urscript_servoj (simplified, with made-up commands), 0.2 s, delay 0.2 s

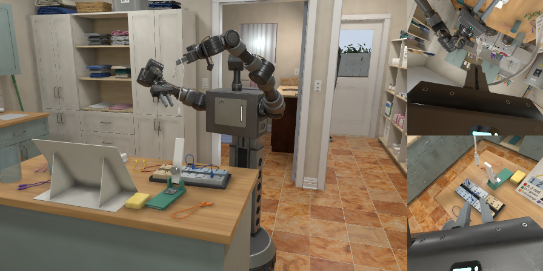R joints 125 44 -93 103 -51 29 104, 552 -138 366, 27 69 -67, 93 -37 0, 22. L joints 125 10 -77 44 -58 57 -85, 585 -40 583, -2 -94 -34, 97 7 -24, 3. Torso joints 723. Base. Camera 1866 913 631, -82 -52 -25, -54 84 0
right: servoj([2.1732, 0.7730, -1.6283, 1.7959, -0.8953, 0.5039, 1.8079])
right: rq_move(203)
left: servoj([2.1896, 0.1686, -1.3413, 0.7661, -1.0087, 0.9896, -1.4910])
left: rq_move(248)
set_torso([0.723])
set_base([0.000, 0.000, 0.0000])

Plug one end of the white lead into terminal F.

left: rq_move(246)
set_base([0.000, 0.000, 0.0267])
